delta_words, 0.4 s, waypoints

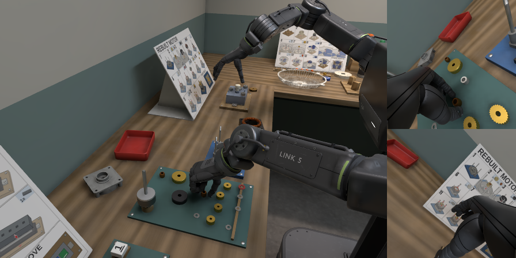R 135 321 896, 0 100 0, -96 0 28, 81, tips 13 -10 103, 18 89 104, 3 90 105, -11 90 102, -24 88 86. L 35 460 471, -1 100 0, 94 1 -35, 10, tips 12 -23 104, 13 -55 105, 6 -37 62, -8 -34 55, -18 -33 50. Base. Camera 482, 1 51 86, 100 -2 0

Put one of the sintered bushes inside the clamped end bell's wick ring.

R right 0 tipaway 0 L right 0 tipaway 0 close 8t500495500i500507500m500500500r500500500l500500500 B500500500
